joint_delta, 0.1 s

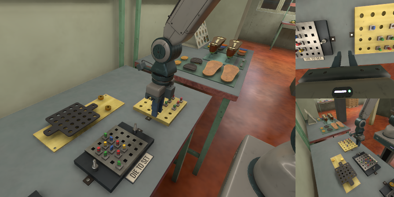R joints 14 25 8 127 -7 28 -6, 447 -50 87, 0 0 -100, 10 -100 0, 22. Torso joints 545. Base. Camera 208 360 448, 48 -69 -55, -78 -62 9

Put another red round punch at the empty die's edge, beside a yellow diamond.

R576514497477497508423500 B500500500
